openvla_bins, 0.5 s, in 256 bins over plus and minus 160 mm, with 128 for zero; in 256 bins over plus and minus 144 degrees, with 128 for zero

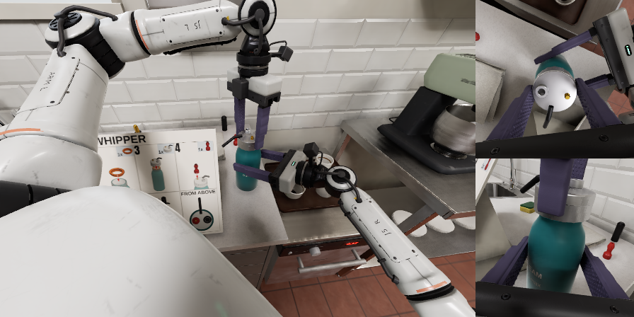R 24 2 521, -81 -20 55, 56 -54 63, 78. L 32 -58 460, 0 75 66, 63 52 -59, 67. Base. Head 43 41. Camera 1366, 0 -75 -66

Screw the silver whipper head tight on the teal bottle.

128 128 128 128 128 128 133 128 128 128 128 171 166 116 128 128 128 128 128
